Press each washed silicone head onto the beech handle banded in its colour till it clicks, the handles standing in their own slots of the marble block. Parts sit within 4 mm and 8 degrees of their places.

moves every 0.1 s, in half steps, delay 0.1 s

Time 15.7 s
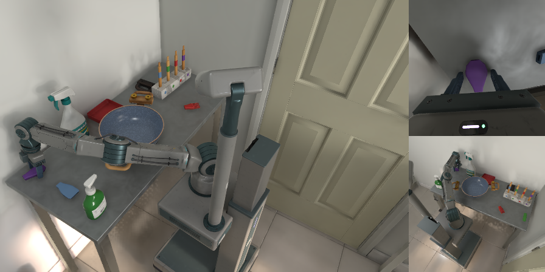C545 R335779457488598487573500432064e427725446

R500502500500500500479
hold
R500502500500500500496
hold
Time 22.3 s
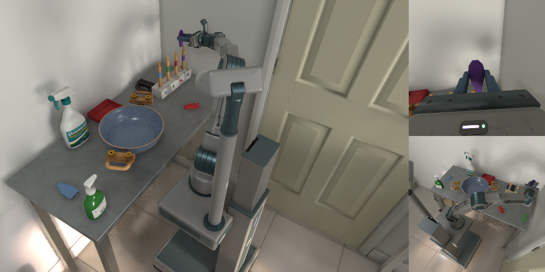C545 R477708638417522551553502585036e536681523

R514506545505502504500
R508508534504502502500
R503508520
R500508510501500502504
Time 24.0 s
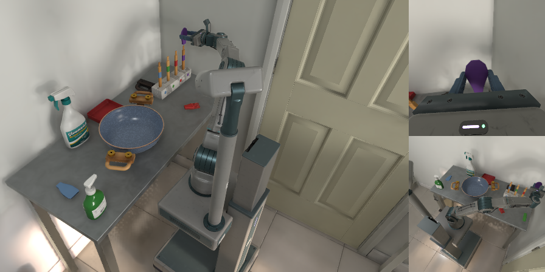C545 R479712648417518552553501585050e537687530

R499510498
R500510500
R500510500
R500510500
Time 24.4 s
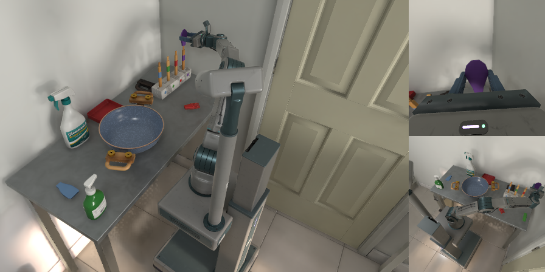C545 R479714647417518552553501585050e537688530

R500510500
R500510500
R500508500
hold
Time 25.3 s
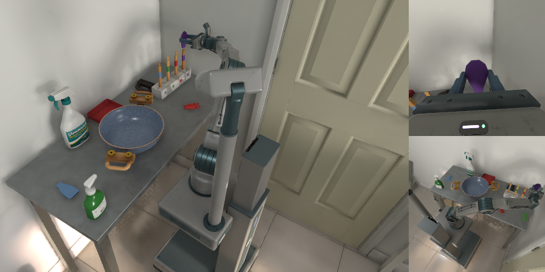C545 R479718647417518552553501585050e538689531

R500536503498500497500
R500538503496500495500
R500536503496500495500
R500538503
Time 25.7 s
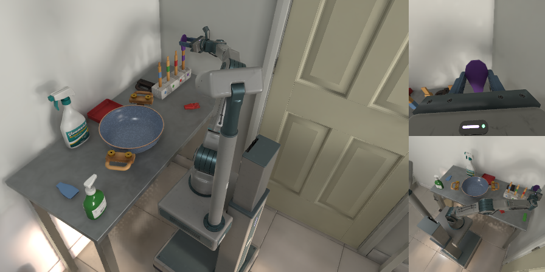C545 R479721647417518552553500585050e539690532

R499542506
hold
hold
R500522507495500496500
R500504507494500499510
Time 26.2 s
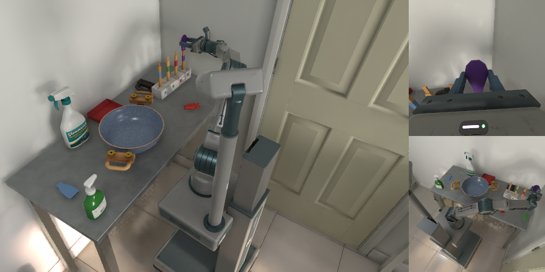C545 R479721647417517553553499585050e539690532

R499500506497500500509
hold
hold
hold
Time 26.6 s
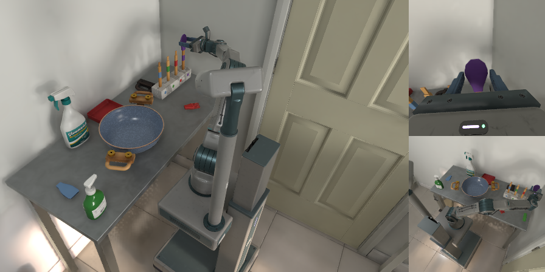C545 R479721647417518552553500585059e539690532

hold
hold
hold
R502500499
R503498498
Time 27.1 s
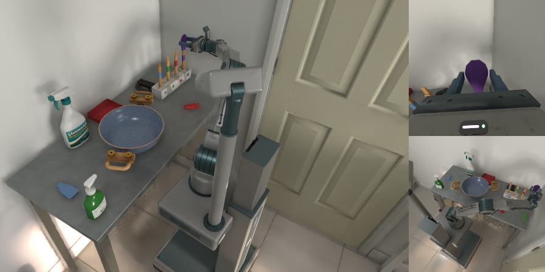C545 R479721647417518552553500585059e539690532

R511498494
R516498491
R521500484494500502500
R522504479487502502500
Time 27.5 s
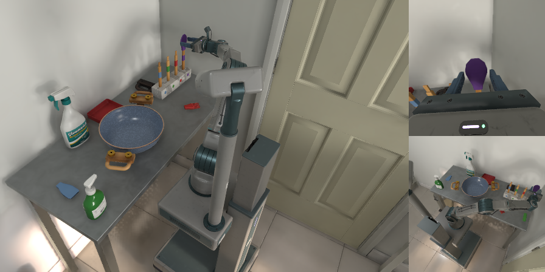C545 R482721646417518552553502585059e540688530

R522518473472506503500
R522530469461508504500
R520540467445514507500
R520548467433520508500
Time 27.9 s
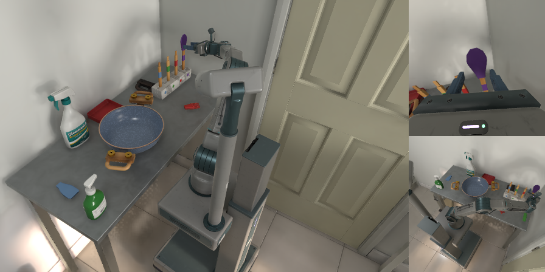C545 R487726640419530551558526577059e539683525

R520550467424526509500
R526552471419534509500
R530554473416540508500
R530554477416546505512
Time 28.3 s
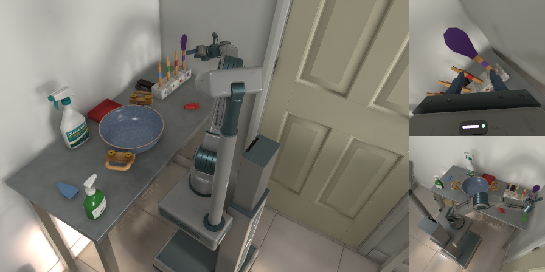C545 R492737633428553545569562537059e532679523

R533556480421552505500
R536554485424556502500
R538552487427562500500
R540552490430566497500
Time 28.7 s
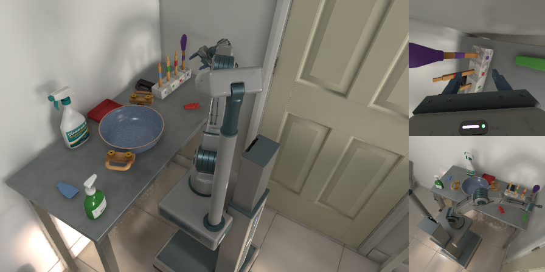C545 R500748630444575536570566472071e525680525

R540552493436570495500
R542552496440572493500
R540550500443576491500
R538550501448578487500
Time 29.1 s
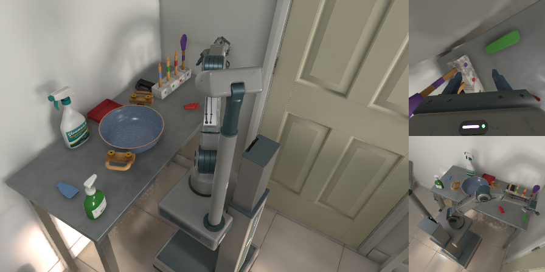C545 R508759629464590523543538418071e516685531

R534550499454580482500
R532546499460582480500
R523542500467578480500
R518536501473568480500
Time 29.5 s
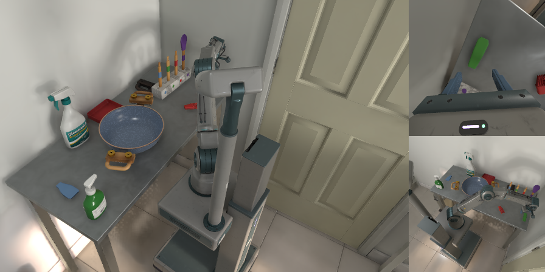C545 R515768629486599509493508401071e508695538

R513530500480556483500
R509522498486544485500
R506516498492530489500
R502508499497518492500
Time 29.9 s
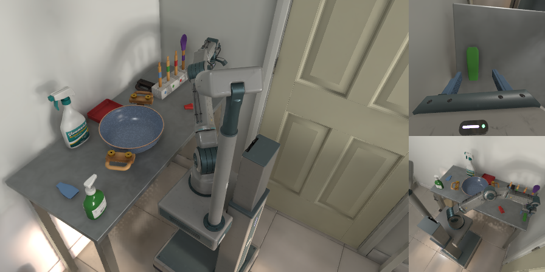C545 R517773629499600501461500408071e503702543

R502506499
R500500500500502500500
hold
R500500500
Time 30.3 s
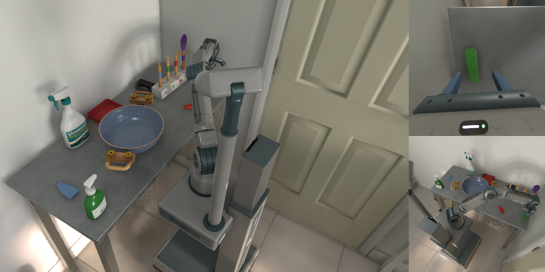C545 R517774629500600500458500409071e503703543

R499502498500500500497
R499510498
R499520498
R499526498
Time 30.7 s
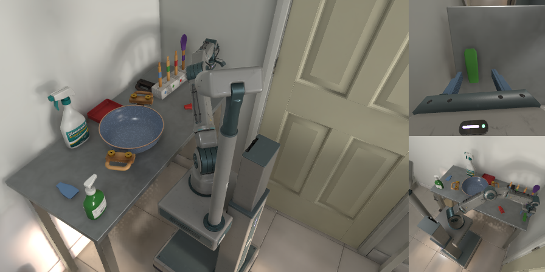C545 R517776629500600500458500409068e502703543

R497526500500500500496
R497520500
R499516498
R500510500
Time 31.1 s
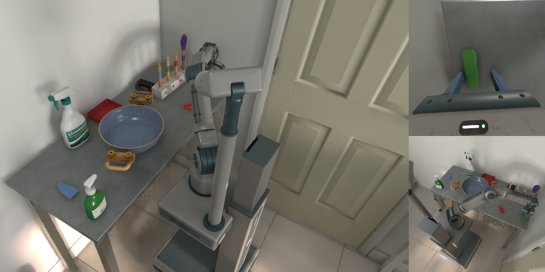C545 R517780629500600500458500409064e502704544

hold
hold
hold
R500502500500500500460
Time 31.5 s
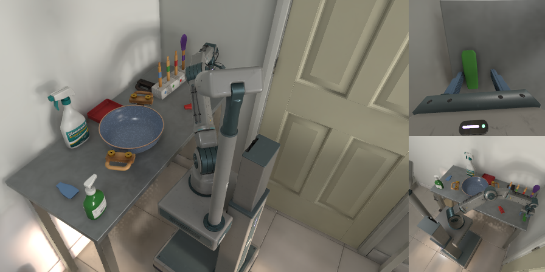C545 R517780629500600500458500409064e502704544

R500502500500500500460
R500502500500500500466
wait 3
R498498501500500500490
R498492501
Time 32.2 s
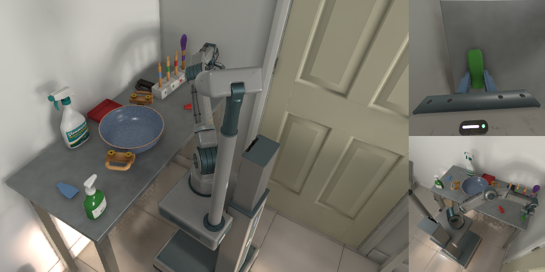C545 R517780629500600500458500409028e502704544

R497480500501496502500
R496472495502492503500
R490466487505484506500
R482462479508474511500
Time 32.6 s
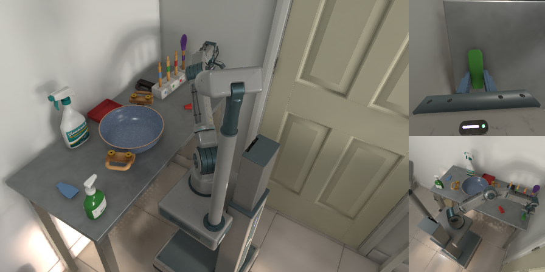C545 R516777628498600501462500408028e502701542

R473458470515462516500
R467454462520452520500
R460450460526440521500
R454446459534430522500
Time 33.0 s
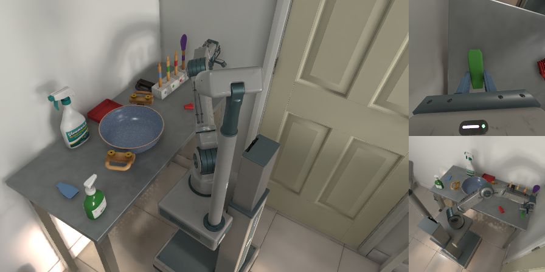C545 R510768622485598510490508401028e505686530

R451444462541426522500
R450440463547426520500
R448438467552426516500
R447436472557428512500
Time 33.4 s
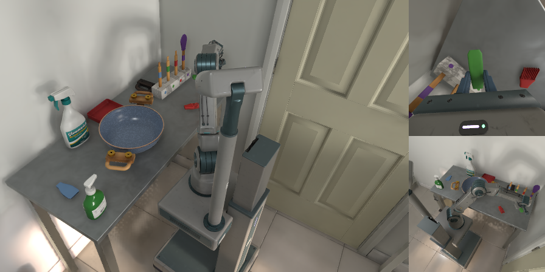C545 R500756614462589525536539415028e514673515

R448434477562432509500
R447434480566436508500
R445432484571440504500
R446430491574444502500
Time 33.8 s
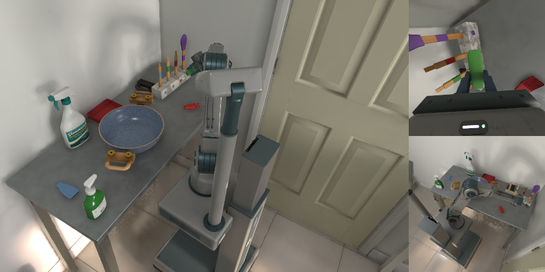C545 R489743609441572538562570464028e520666504

R445428497577450499500
R446428501579454498500
R445428507583460497500
R445430514586466495500
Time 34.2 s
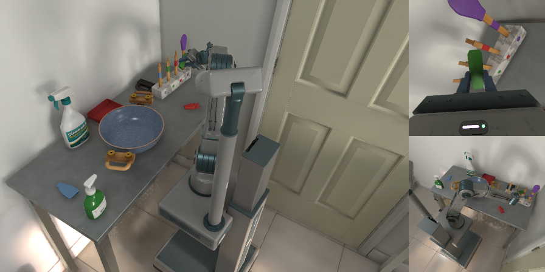C545 R477728608426548547564572528028e522664500

R446438521588472494500
R448448524587478492500
R454464529580484493500
R459480528570490493500
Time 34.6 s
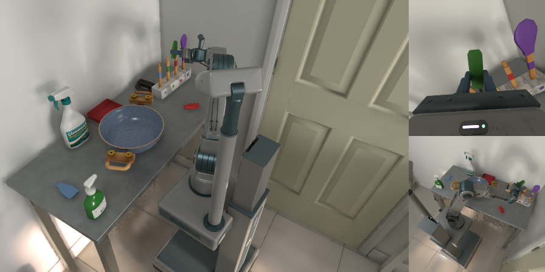C545 R466716612417519553556537574028e523666504

R468496524557496492500
R478506517545498494500
R487508510531500494500
R492506506518500497500
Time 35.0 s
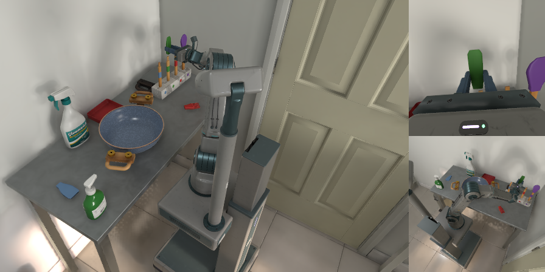C545 R460715617416503554554505584028e522670510

R496504501509500498500
hold
hold
hold
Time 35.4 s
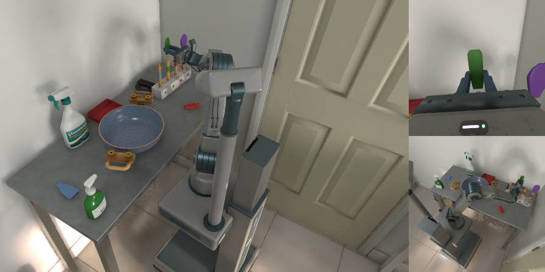C545 R459716617416500554554500584028e522670511

R500502500
R500506500
R502510499498498501500
R502512499
R502512499
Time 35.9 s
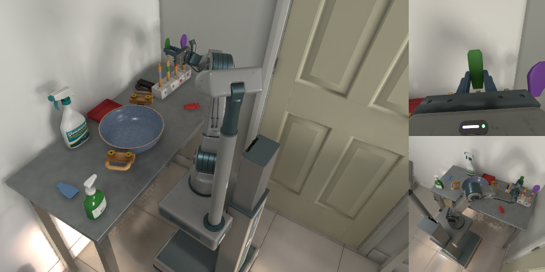C545 R459717617415500553553500585028e522671512

R500512500
R500510500
R500510500
R500510500
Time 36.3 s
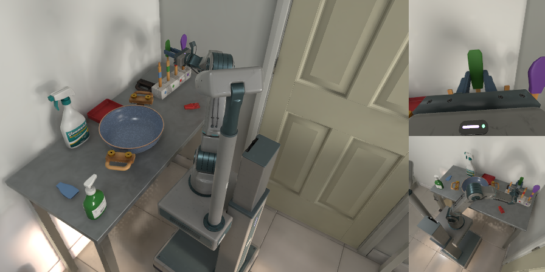C545 R459720617415500553553500585028e523671513

R499510498
R500508500
R500504500
hold
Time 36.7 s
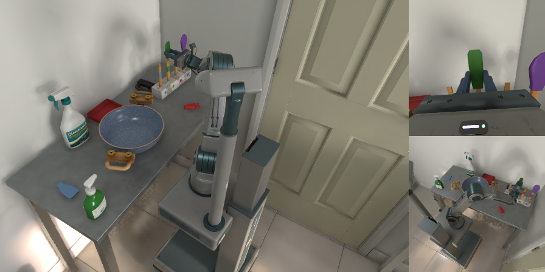C545 R459722617415500553553500585028e523672514

hold
R500510500
R500522500
R500532500498500497500
R500536500496500495500
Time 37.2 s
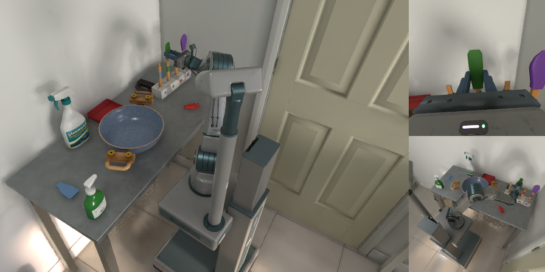C545 R459724617415500553553500585028e523673515

R500536500495500494500
R500536503
R500532503
R500534503
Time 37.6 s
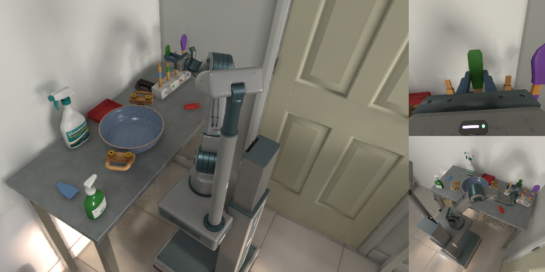C545 R459726617415501553553500585028e523674517

R501536504
hold
hold
R499536506
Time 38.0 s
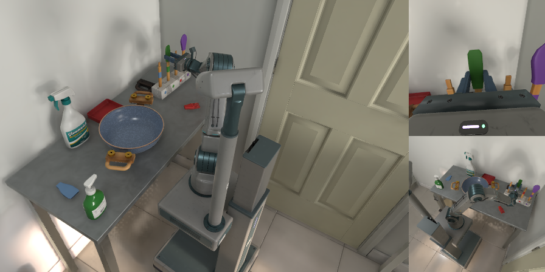C545 R459726616415500553553500585028e523674517

R498532504
R498518504495502496500
R499504506497500500510
R500500503497500500509
hold
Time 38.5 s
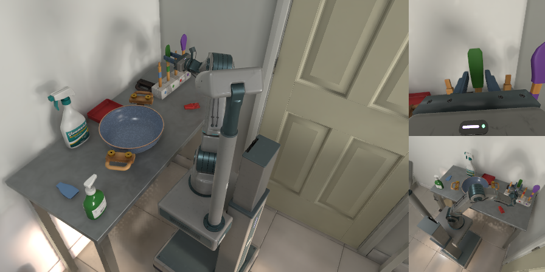C545 R459727617415500553553501585037e523674516

hold
hold
hold
hold
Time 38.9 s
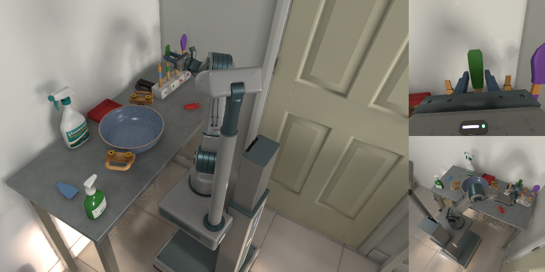C545 R459726617415501553553501585037e523673516

hold
R504500499
R511500494
R519500486500500497500
R528498477501500494500
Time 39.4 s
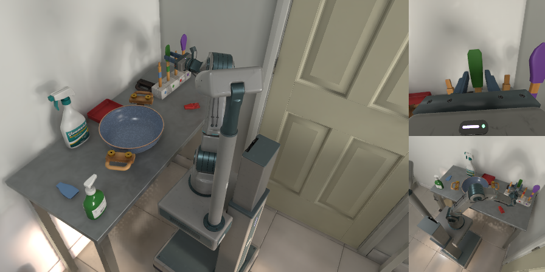C545 R461726616415501553553500585037e523672515

R530496463501500484500
R525496446501498472500
R507498427502496456500
R488504411502492443500
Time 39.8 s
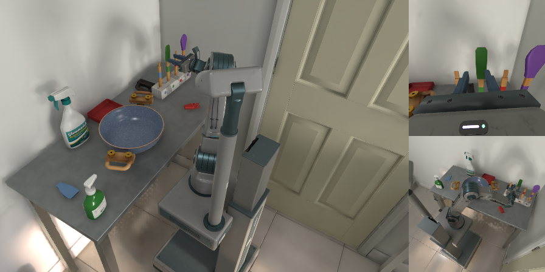C545 R466726605416517552551489585037e522666502

R470510397505488434500
R457514387507480427500
R447516377511472422500
R441518372513464420500
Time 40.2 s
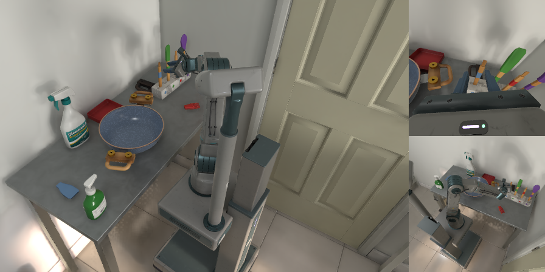C545 R459728582428554544527463589037e516658478

R437520367514454422500
R436520368509448423500
R436522368505442426500
R436522368500438427500
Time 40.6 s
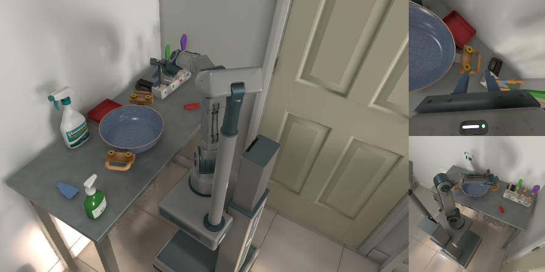C545 R445732555452583528472455585037e514657464

R437522367494436432500
R437522370490434437532
R435522371488430447500
R434520372486428455500
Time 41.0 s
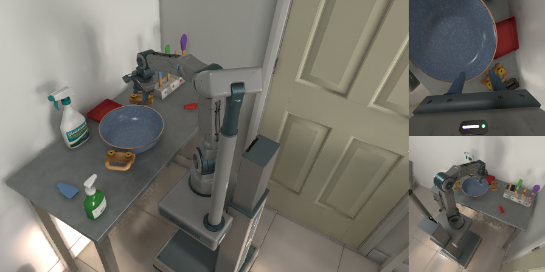C545 R433736528484598509422482560069e510658470

R429520373489428468500e462512559
R426520375492428479500
R426522378494430489500
R422524376498430497500
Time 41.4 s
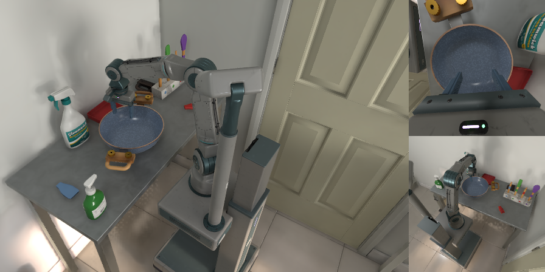C545 R418740502500600501401500514069e501660480

R422526376498430501500
R423526378498428501500
R423530381500428500500
R423534381500430500500
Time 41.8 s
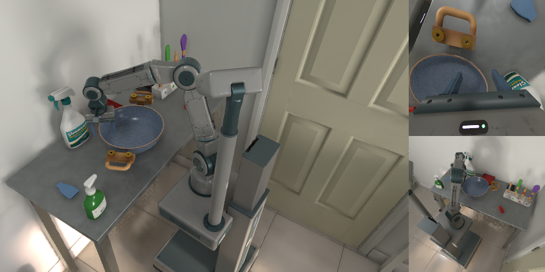C545 R402745477500600501407501463069e487665487

R424538382498434501500
R428542384498440501500
R432546393498448501500
R437548403500456500500
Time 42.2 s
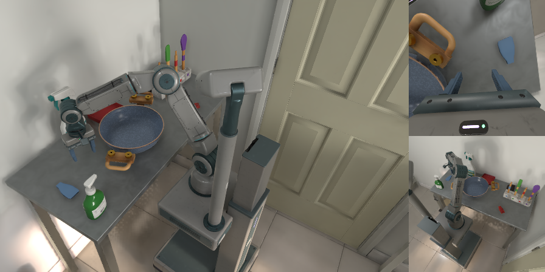C545 R387754452501600500432500427069e466676487

R446550418500464500500
R455552431500472503500
R468552447500482503500
R476550461498490501500
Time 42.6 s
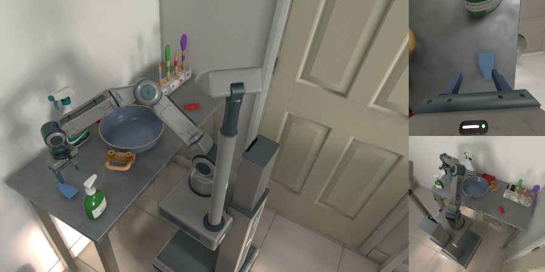C545 R378764437500600500449500414069e451686482

R484546475
R489540486
R498528494
R499518498e492510503
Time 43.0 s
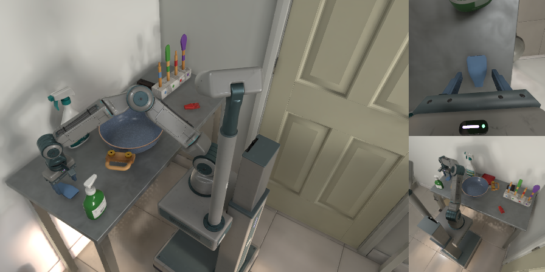C545 R376773433500600500450500413069e447691480

R500508500e496506505
Re497502502
hold
hold
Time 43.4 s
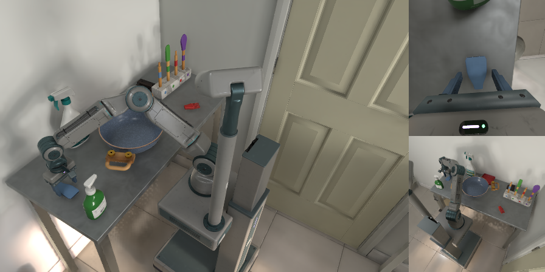C545 R376774433500600500450500413069e446691481

R497510502501500502497
R495520504
R496526501
R498524501500500500496
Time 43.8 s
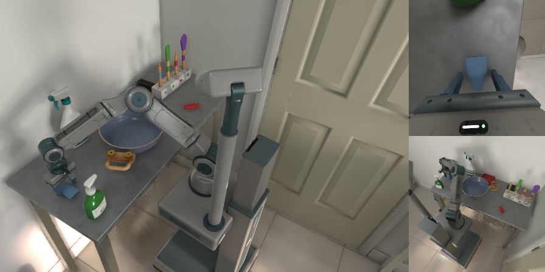C545 R375777433500600500450500413066e445692481

R500520500
R500514500
R500508500
R500504500
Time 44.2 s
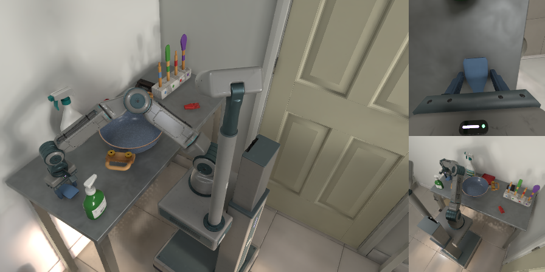C545 R375780433500600500450500413062e444694481

R500504500500500500481
hold
hold
hold
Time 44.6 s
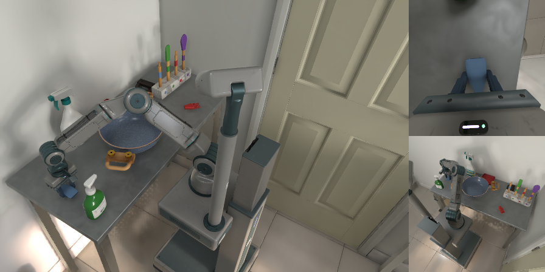C545 R375780433500600500450500413044e444694481

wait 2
R500496500500500500490
R500486500500500500490
R503472500
R508462504
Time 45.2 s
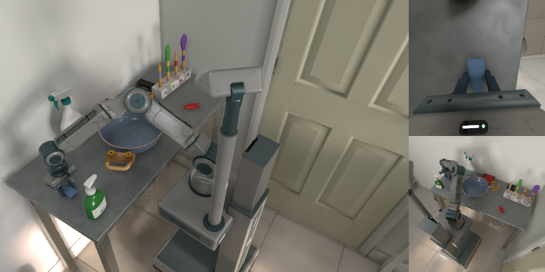C545 R375778433500600500450500413036e445693481

R515452514
R522444523
R531438542500502500496
R538436557500504500509
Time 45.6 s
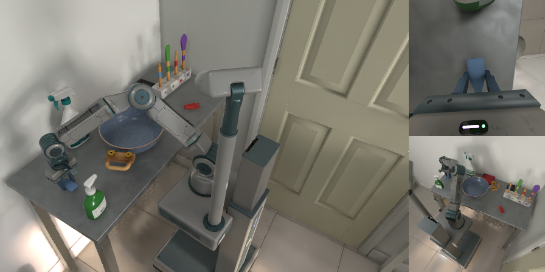C545 R378768437499600500450500413036e452686483

R547438575499512498490
R553438588499520498497
R557440602500532500500
R557444602500538500500e590454523
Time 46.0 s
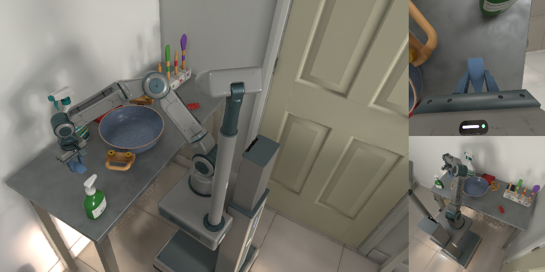C545 R388755453499600500441499419035e469675490

R536466568500526500500
hold
R499500498
R499500498500500497496
